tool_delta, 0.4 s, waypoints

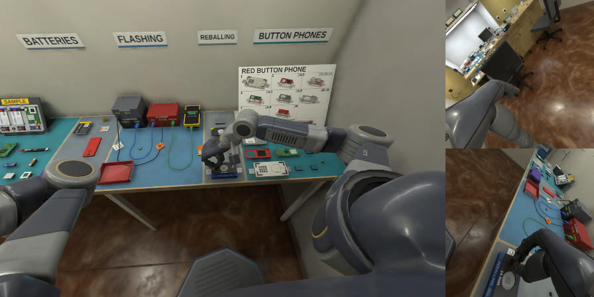R -31 541 348, 8 100 0, -99 8 11, 1, tips 12 36 124, 22 49 122, 7 56 122, -10 40 66, -22 39 60. L -466 342 -146, -2 100 2, 35 -1 94, 96, tips 15 12 123, 21 -106 124, 4 -106 125, -13 -107 122, -28 -104 102. Base. Head -19 52. Camera 592, 0 78 62, 100 0 0

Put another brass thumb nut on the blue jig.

R496496515501503532499t504513496i501503501m500499501r500500497l501500497 L501502499500500500500 B500500500 E501500
